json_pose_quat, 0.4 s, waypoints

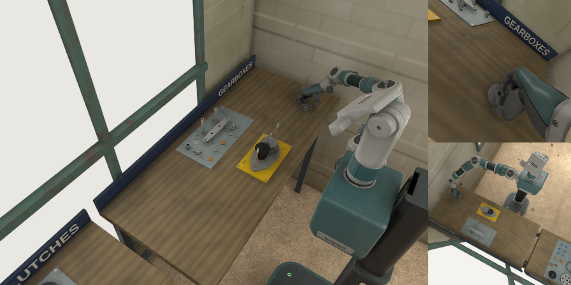R 401 -648 4, -3 14 -99, 98 18 0, 7, tips 18 30 106, 18 62 108, 6 43 71, -10 40 63, -21 39 57. Base. Camera 64 644 1091, 39 -56 -73, -82 -57 0
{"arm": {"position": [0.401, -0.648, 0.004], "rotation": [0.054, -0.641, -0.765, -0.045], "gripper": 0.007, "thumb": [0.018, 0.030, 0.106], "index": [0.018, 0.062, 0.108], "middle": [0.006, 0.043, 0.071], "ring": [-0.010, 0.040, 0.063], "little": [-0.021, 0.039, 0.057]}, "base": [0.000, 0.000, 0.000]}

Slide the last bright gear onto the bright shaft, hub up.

{"arm": {"gripper": 0.000, "thumb": [0.018, 0.034, 0.105], "index": [0.019, 0.056, 0.106], "middle": [0.006, 0.043, 0.066], "ring": [-0.010, 0.040, 0.059], "little": [-0.021, 0.040, 0.053]}}
